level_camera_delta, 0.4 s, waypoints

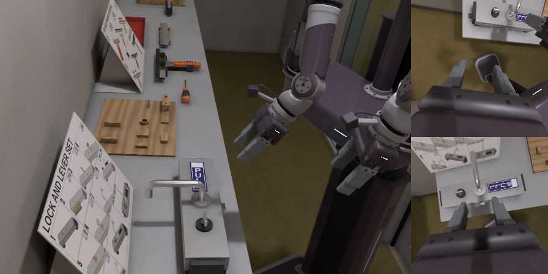R 146 630 886, -58 81 -4, -8 0 100, 54. L 322 533 684, -33 93 14, 3 -14 99, 60. Base. Camera 879, 5 56 83, 100 -8 0

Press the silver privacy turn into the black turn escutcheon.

R500499501 L501500501 B505506464
